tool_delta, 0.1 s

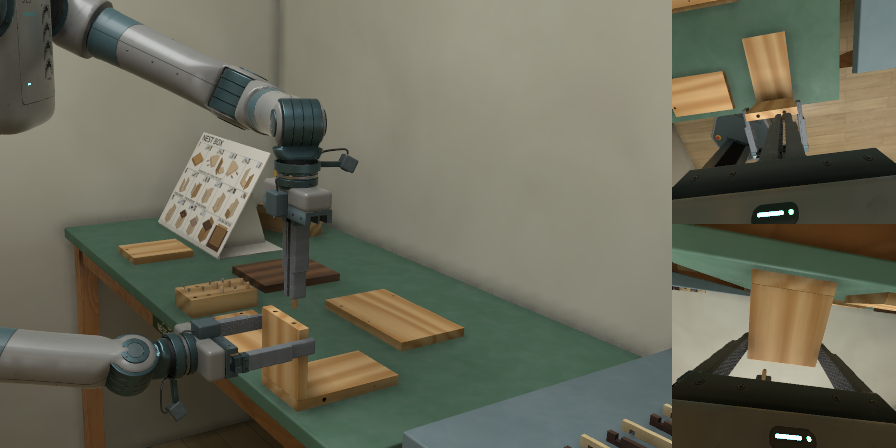R -66 490 1209, 83 1 55, -55 0 83, 119. L -52 406 1184, 0 100 0, 54 0 -84, 6. Base. Camera 599, 1 25 97, 100 -3 0

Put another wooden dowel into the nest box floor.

R500500500500500500490 L499502518500500500494 B500500500
